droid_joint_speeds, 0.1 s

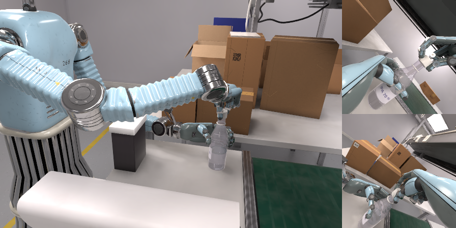R joints 70 27 -38 56 99 -59 -54, 652 63 214, 7 17 -98, 25 95 18, 23, tips 16 71 126, 27 110 127, 6 111 127, -10 64 58, -22 63 51. L joints 17 7 -10 81 14 -1 85, 654 69 110, 48 -88 0, -88 -48 0, 62, tips 16 -43 128, 25 -122 127, 6 -122 127, -11 -123 122, -27 -121 106. Torso joints 393. Camera 658 -730 542, -20 90 -40, 97 23 2

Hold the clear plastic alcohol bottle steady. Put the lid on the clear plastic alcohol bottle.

[0.03, 0.01, -0.01, 0.06, -0.02, -0.01, 0.09, 0.92, 0.000, 0.000, 0.000, 0.000, 0.000, 0.000, 0.000, 0.000, 0.000, 0.000, 0.000, 0.000, 0.000, 0.000, 0.000, 0.00, 0.00, 0.00, 0.01, 0.00, 0.00, 0.00, 0.56, 0.000, 0.000, 0.000, 0.000, 0.000, 0.000, 0.000, 0.000, 0.000, 0.000, 0.000, 0.000, 0.000, 0.000, 0.000, -0.001]
